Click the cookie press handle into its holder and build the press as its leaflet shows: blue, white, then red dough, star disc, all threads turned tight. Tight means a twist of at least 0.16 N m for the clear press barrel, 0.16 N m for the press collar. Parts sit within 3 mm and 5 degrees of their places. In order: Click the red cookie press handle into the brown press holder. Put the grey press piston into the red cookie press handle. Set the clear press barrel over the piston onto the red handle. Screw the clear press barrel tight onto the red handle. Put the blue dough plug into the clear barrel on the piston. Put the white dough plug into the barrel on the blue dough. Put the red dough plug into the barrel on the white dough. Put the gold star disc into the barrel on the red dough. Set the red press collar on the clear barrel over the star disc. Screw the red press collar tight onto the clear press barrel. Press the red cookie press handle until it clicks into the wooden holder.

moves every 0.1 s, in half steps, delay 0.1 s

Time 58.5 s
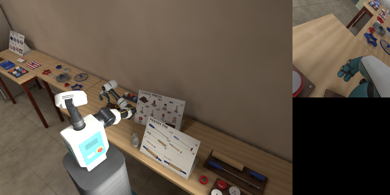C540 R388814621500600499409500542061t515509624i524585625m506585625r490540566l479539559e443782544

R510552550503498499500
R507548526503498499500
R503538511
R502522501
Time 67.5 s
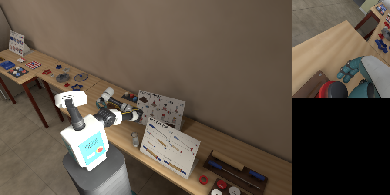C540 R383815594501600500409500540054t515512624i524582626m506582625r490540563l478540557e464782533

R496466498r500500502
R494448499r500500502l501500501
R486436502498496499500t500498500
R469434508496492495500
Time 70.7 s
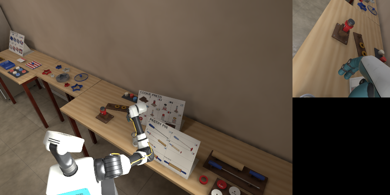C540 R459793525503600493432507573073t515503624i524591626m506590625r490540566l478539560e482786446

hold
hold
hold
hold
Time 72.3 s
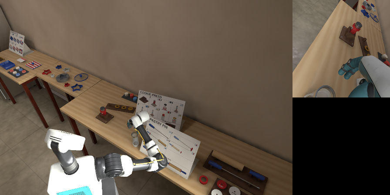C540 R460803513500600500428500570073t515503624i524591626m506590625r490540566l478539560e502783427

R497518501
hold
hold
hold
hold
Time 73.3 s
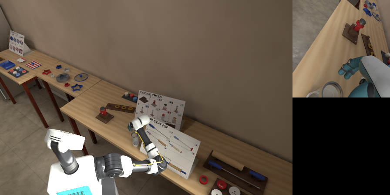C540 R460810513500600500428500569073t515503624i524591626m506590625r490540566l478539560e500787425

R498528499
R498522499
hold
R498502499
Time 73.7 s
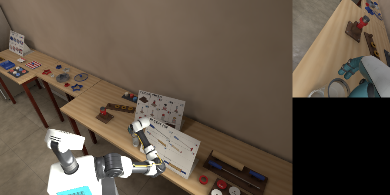C540 R460815513500600500428500569073t515503624i524591626m506590625r490540566l478539560e498789424

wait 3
Rt500506500i500496500m500495500
hold
Rt500506500i500496500m500495500
Rt500505500i500496500m500495500
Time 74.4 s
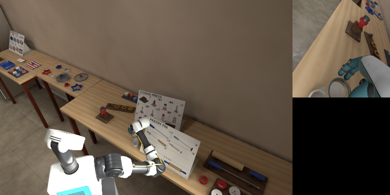C540 R460815513501600500428500569064t515508624i524587626m506586625r490540566l478539560e498789424

Rt500505500i500495500m500495500
Rt500505500m500495500
Rt500504500i500495500m500495500
Rt500504500i500495500m500495500
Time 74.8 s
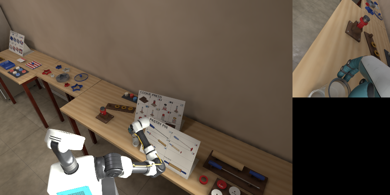C540 R460815513501600500428500569053t515513624i524582626m506581625r490540566l478539560e498789424

Rt500504500i500495500m500495500
Rt500499500i500495500m500500501
Rt500499500i500499500m500499500
Rt501516498i499493499m500493498r500500499l500500499
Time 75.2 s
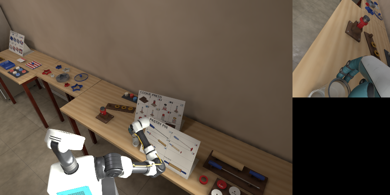C540 R460815513501600500428500569049t515513624i524578626m506578626r490540566l478539560e498789424

Rt502533492i499486497m500485495r500500497l501500497
Rt504544486i498480495m499480493
R496488498t504541486i498480495m499480493r500500497l501501497
R496472498t504542486i497477495m499478493r500500497l501501497
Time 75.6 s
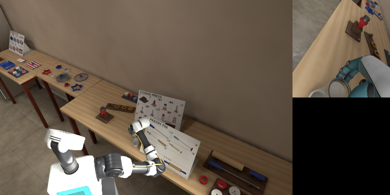C540 R460816513501600500428500569044t515517624i524577625m506577625r490540563l479539557e499789424

R498454504
R498442508r500500497l500500498
R498434517499498502500t504542485r500501497l500500498
R498426530500496500500
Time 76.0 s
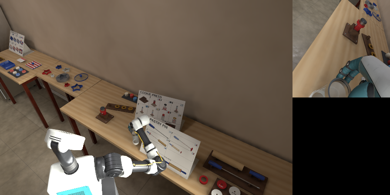C540 R460806514500600500427500569044t515517624i524576625m505576625r490540560l479540554e500785428

R497430539500494500500r500501498l500501498
R498438542500494500500
R498450538
R499460529500496500500t503542485m501479493r500501499l500501499
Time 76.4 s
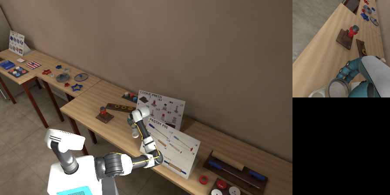C540 R460794522500600500425500566044t516517624i524576626m505576625r490541558l479541552e492783441

R498472517
hold
Rr499501499
hold
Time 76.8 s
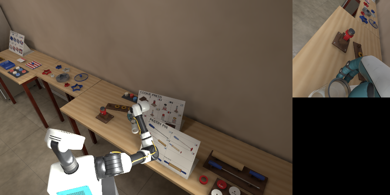C540 R460790525500600500424500565044t515517624i524576626m506576625r490542557l478541551e489782444

hold
hold
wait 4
B502501501
B508506504
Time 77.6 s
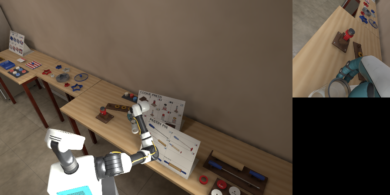C540 R460790525500600500424500565044t515517624i524576626m506576625r490542556l478542551e489782445

B516512509
B524517514
B532523519
B538527522
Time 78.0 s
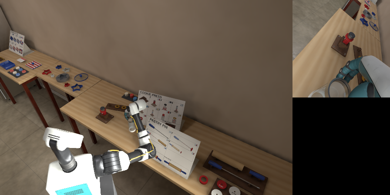C540 R449789533500600500422499563044t515517624i524576626m506576625r490542556l478542551e477783456

B542530524
R501496498 B544532526
B544532526
B541530524
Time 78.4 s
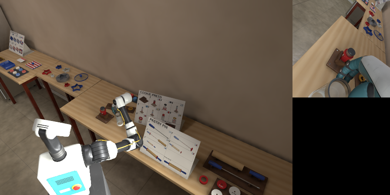C540 R420790551500600500418500557044t515517624i524576626m506576625r490542556l478542551e455782476

B539528523
B534525520
B528520516
B520514512
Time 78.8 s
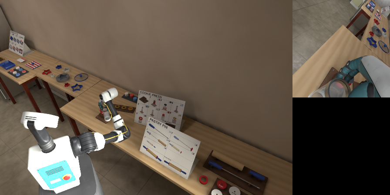C540 R394790565500600500414500551044t515517624i524576626m506576625r490542556l478542551e436782491

B512508507
hold
hold
hold
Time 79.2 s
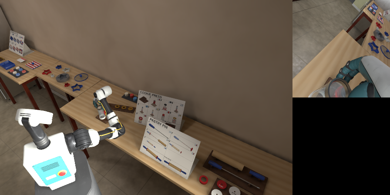C540 R387790568500600500413500550044t515517624i524576626m506576625r490542556l478542551e433782493

hold
hold
hold
hold
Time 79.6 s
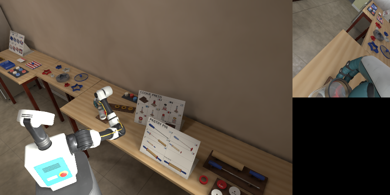C540 R387789568500600500413500550044t515517624i524576626m506576625r490542556l478542551e431782494

hold
hold
R497484510500496500500
R492472528500490500500
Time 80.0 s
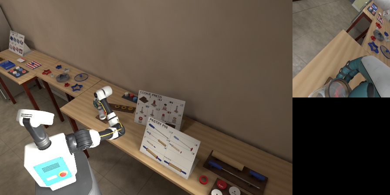C540 R387789568500600500413500550044t515517624i524576626m506576625r490542556l478542551e430782495

R487460545500486500500
R488456557501482498500
R488450566501480498500
R488448570502476501500
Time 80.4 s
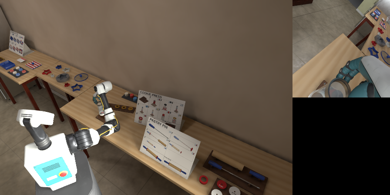C540 R386782579500600500408500540044t515517624i524576626m506576625r490542556l478542551e415774507

R487464568502478501500
R488488557503480499500
R492510537501486498500
R495522518
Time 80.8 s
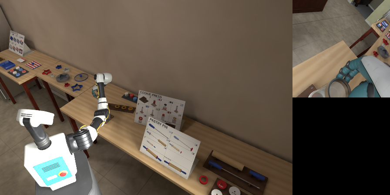C540 R383778592499600499403500525044t515517624i524576626m506576625r490542556l478542551e403758516

R498520504
R499508497503500499500
R500498496
hold
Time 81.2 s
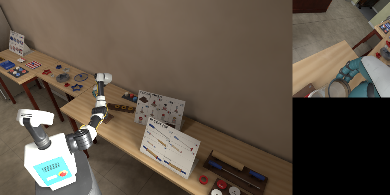C540 R383781594500600500403500524044t515517624i524576626m506576625r490542556l478542551e402758516

hold
R500500496498500499500
R500502496
R498504495
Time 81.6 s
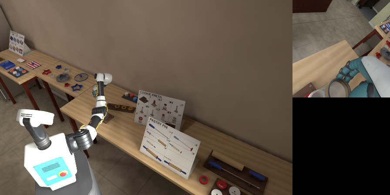C540 R383782594500600499403500524044t515517624i524576626m506576625r490542556l478542551e402758516

R498506495
R498508495
R499510497
R499512497
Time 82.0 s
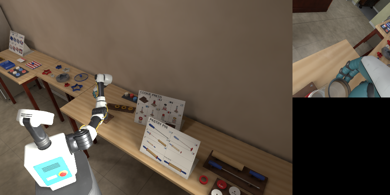C540 R383784594500600499403500524044t515517624i524576626m506576625r490542556l478542551e402759516

R498516495
R498514495
R500510496
R499506497
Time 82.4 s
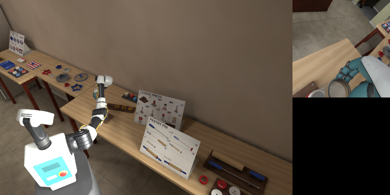C540 R383788594500600499403500524044t515517624i524576626m506576625r490542556l478542551e403761515

R499506497
hold
hold
R500508496500516500500
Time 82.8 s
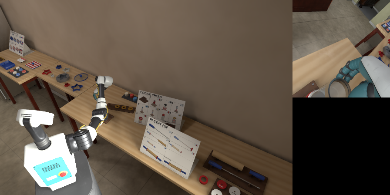C540 R383789594500600499403500524044t515517624i524576626m506576625r490542556l478542551e402761515

R500512496502534501500
R500514496502552501500
R500514496500568500500
R500514496498588499500
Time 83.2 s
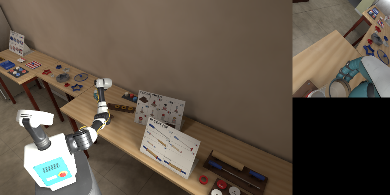C540 R383789594500600501416499555044t514517624i524576626m506576625r490542556l478542551e406772510

R499514497498604499500
R499514497498612499500
R500514496497614501500
R500514496497614501500
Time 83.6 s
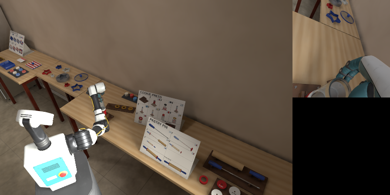C540 R383789594499600501476499597044t514517624i524576626m506577625r490542556l478542551e399783504

R500514496498614499500
R499514497497614496500t506542485i497477494m500479494r500501499
R497514496496616498500
R497514496496616498500
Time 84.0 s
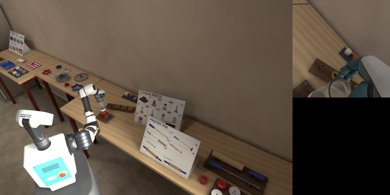C540 R383789594499600501553500585044t515517624i524576625m507576625r490543556l478542551e382781504

R498514495498612499500
R498514495499598497500
R499512493497580496500
R499512493496548498500
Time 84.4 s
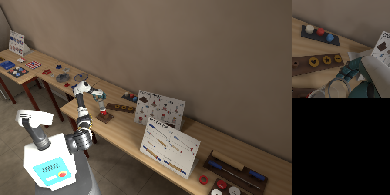C540 R383789594500600501595500533044t515517624i524576625m507576625r490543556l478542551e372766509

hold
hold
hold
R498504495t502523495i498488498m500489498
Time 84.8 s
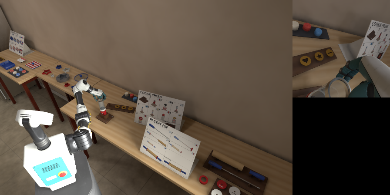C540 R383789593500600501597500525044t515517624i524576625m507576625r490543556l478542551e372764511

R498498495t499500500i500499500m500499500
R500496496t500498500i500502500m500502500
R500496496500496500500t500496500i500504500m500504500
R498498495500472500500t500490500i500510500m500511500r500499502l500499502
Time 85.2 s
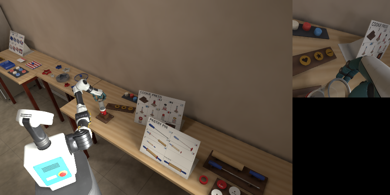C540 R383789594500600500597500526050t515514624i525579626m507579626r490543556l478542551e372764510

R497498496500440500500i499511500m500511500r501497503l500499504
R499496497500412500500t500495500i499505500m500504500r500499505l500499503
R499494497500394500500t500501500i499499500r500499503l501499505
R500496496500386500500r499501505
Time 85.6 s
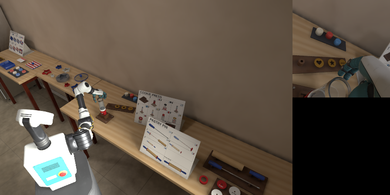C540 R383789593500600499569501573065t515506624i524587626m507586626r490541560l478540555e378777505

R499496497502384501500r500499505l501499504
R498496499502384501500t500501500r500499505
R498494499502382501500
R499494497500384500500l500500501
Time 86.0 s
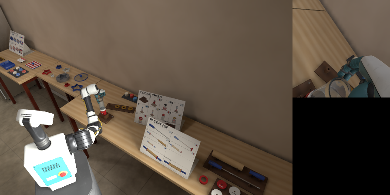C540 R383789594500600500494500600062t515508625i524585626m507586626r490540566l479539559e394784503

R497496496499384502500
R497496496499386502500
R499496497499388502500
R499494497501400503500
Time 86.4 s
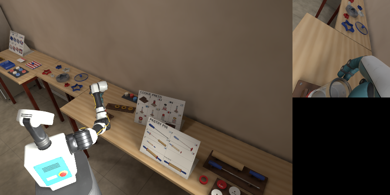C540 R383789593502600500423501564062t515508625i524585626m507586626r490540566l478539560e405775508

R497494496500418504500
R498494495499450502500
R498494495500480500500
R500496496500496500500
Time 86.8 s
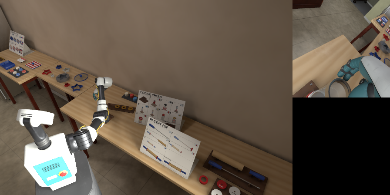C540 R383789594500600500405500530062t515508625i524585626m507585626r490540566l478539560e404765514

Rt500504500i500496500m500495500
hold
Rt500504500i500496500m500495500
R497496496t500504500i500496500m500494500
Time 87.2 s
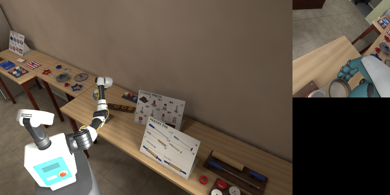C540 R383789594500600500404500530054t515511625i523581626m507581626r490540566l478539560e404764514

Rt500504500i500495500m500494500
Rt500504500i500495500m500494500
Rt500499500i500494500m500499500
Ri500494500
Rt500514499i500493499m499492498r500500499l500500499
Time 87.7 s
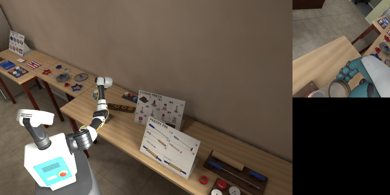C540 R383789594500600500405500530049t515512625i524576626m507577626r490540566l478539560e404764514

Rt502531493i499487497m499484495r500500497l501500497
R500498496500502500500t504544486i498480494m499478492
R502504496500514500500i498480494r500500497
R499512497500530500500t503543485i497477494m499476492r500500497l501500498
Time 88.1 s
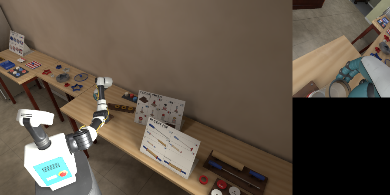C540 R383789594500600500406500533044t516516624i524575625m506576625r490540563l479539557e404766513

R499512497500548500500l501500498
R501512498500564500500r500500497l500500498
R501512498498586499500r500500497l500500498
R501512498498602499500
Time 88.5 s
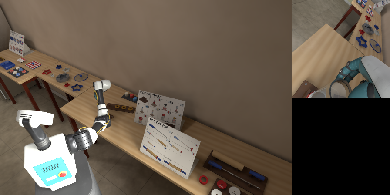C540 R383789594500600501428499570044t515516624i523575625m505576625r490540560l479539554e406776507

R501512498498610499500r500501497l500501498
R501512498498610499500
R499514497498612499500
R500514496498612499500r500501499l500501499
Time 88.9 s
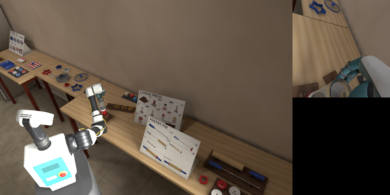C540 R383790594499600501497499600044t515516624i523575625m505575625r490541557l479540552e394784503

R500512496498612499500
R500514496496612498500
R498514495496612498500r499501499l500501499
R498512495496610498500
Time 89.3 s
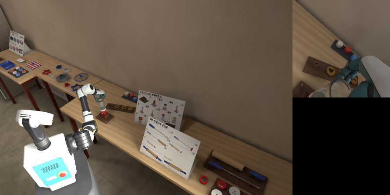C540 R384790594499600501568500573044t515516624i523575625m505575625r490541557l478541551e379778505

R498512495498598499500
R498512495498580499500
R499512493496548498500
R497512492496520498500
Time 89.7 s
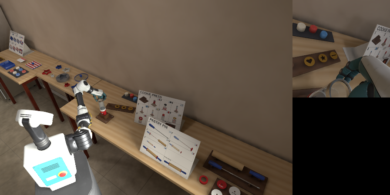C540 R384790594500600501596500526044t515516624i523574625m505575625r490542556l478542551e372764510

hold
hold
hold
R498504495t501525495i499487498m501487497r500501500
R498496495t500502500i500499500m500499500r500501500
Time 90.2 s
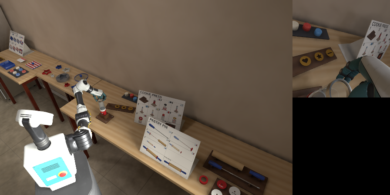C540 R384790594500600501597500525044t515515624i523574625m505575626r490542556l478542551e372763511

R498496495t500498500i500502500m500502500r500499500
R497496496500496500500t500497500i500504500m499504500r500499500
R497496496500472500500t500492500i500509500m500509500r500499502l500499501
R497496496500440500500t500491499i500511499m500510499l501498503
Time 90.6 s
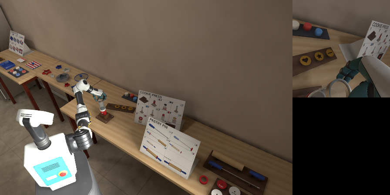C540 R383789594500600500595500531053t515511625i523579626m505580626r490541556l478542551e372766510

R500496496500412500500t500495500i500507500m501506500r500499506l501498506
R500496496500394500500t500501500i500502500m501501500r500499504l501499503
R499496497500386500500l500500502
R499496497502384501500r500500502l500500502
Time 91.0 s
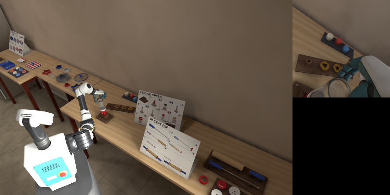C540 R383790594500600499553500585063t515507624i523586625m506585626r490540561l478540556e381781504

R498496499502382501500
R496496498500382500500r500500502
R496494498500382500500r500500502l500500502
R497494496499384502500r500500502
